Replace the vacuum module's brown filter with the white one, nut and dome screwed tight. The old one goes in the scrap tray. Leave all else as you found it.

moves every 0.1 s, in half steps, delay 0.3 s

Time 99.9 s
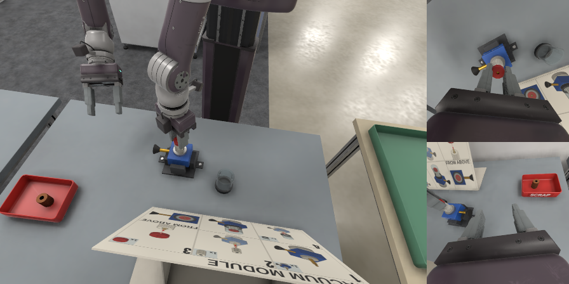C555 R438619353511557419401500486061e441519413 L489628338501600500556499417026e515515370

L503504500500608500500
L502504501500608500500
L502504501500610500500
L502504501500610500500
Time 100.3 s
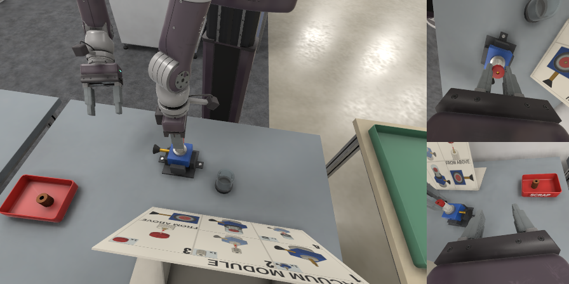C555 R438619353511557419401500486061e441519413 L489628338500600499479499402026e515515370

L502504501500608500500
L502504501500608500500
L502504501500608500500
L502504501500608500500
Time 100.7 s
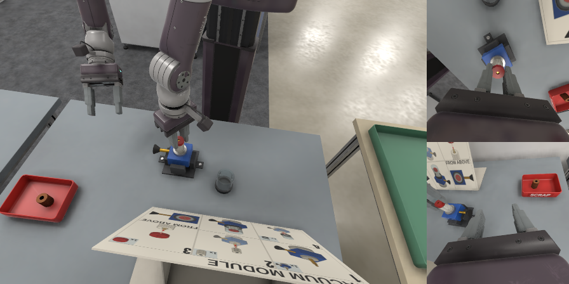C555 R438619353511558419401500486061e441519413 L489628338500600499415499447026e515515370

L502504501500604500500
L503504503500578500500
L503504503500548500500
L503504503501522498500
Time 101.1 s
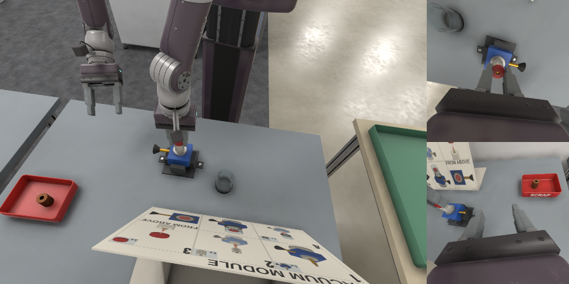C555 R438619353511558419401500486061e441519414 L489628338499600499403499522026e515515370

hold
L504504501500502500500
hold
hold
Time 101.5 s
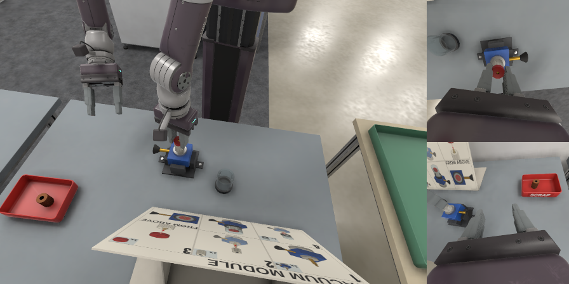C555 R438619353511558419401500486061e441519414 L489628338499600500410499543026e515515370

L503504503500500500511
hold
hold
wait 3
L503500500500492500500
